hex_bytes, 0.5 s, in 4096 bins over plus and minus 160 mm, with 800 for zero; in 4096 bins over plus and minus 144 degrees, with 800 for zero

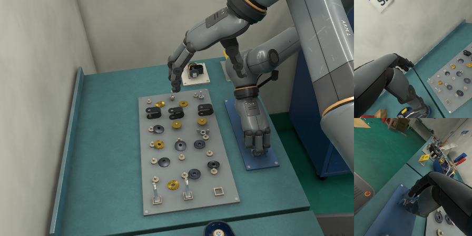R 157 723 680, 0 100 -6, 14 -6 -99, 17, tips 17 30 123, 25 64 124, 6 64 124, -13 40 67. L 26 385 550, 0 100 0, 100 0 -1, 96, tips 17 13 122, 29 -106 123, 6 -107 125, -18 -107 121. Camera 753, -6 66 75, 100 8 0

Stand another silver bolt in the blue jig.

58889F4FF805802801D20800800800800800800800800800800800800800800800800800800000800800800800800800800800800800800800
